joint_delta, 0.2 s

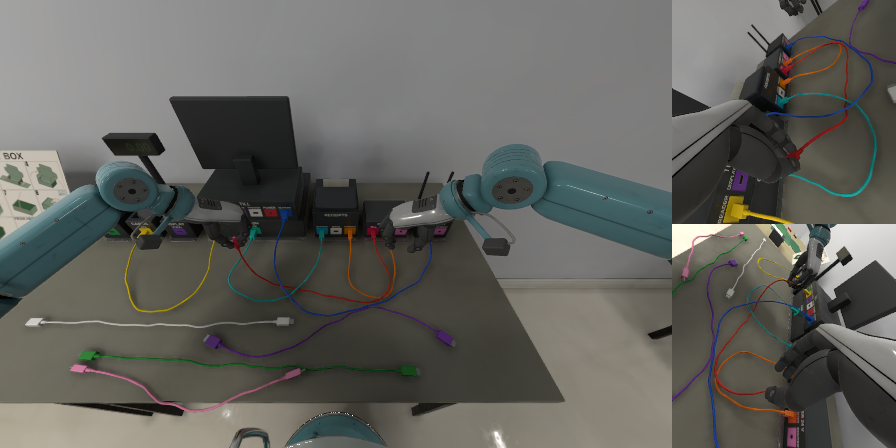R joints 83 55 -76 120 84 -59 -8, 443 -138 153, 9 -3 -100, 34 94 0, 24, tips 16 27 124, 21 66 126, 4 66 125. L joints 52 56 -41 109 80 -70 -20, 483 232 115, 3 2 -100, -52 86 0, 6, tips 15 -34 124, 21 -55 126, 4 -56 125. Torso joints 312. Base. Head 0 46. Camera 147 0 519, 70 0 -72, 0 -100 0

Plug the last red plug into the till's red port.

R500500500500500500500501t501500500i500500500m500501500 L547452489446542452412494t502481493i499513495m500506497 E500500
